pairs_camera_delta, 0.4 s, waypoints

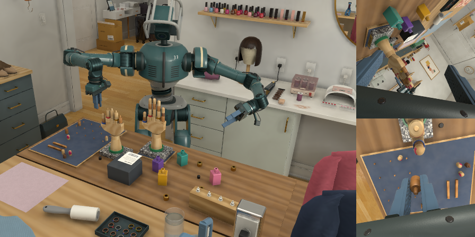R -398 -66 1706, -3 89 45, -41 40 -82, 16. L 234 16 1663, -85 49 -20, 5 -31 -95, 100. Base. Camera 960, 3 -89 -45

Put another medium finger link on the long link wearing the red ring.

R: position x=+54 y=-25 z=-57 rotation rx=-0.3 ry=+2.5 rz=+1.0 grip=-15 | L: position x=+0 y=+0 z=+0 | base forward=+0 left=+0 turn_left=+0.0
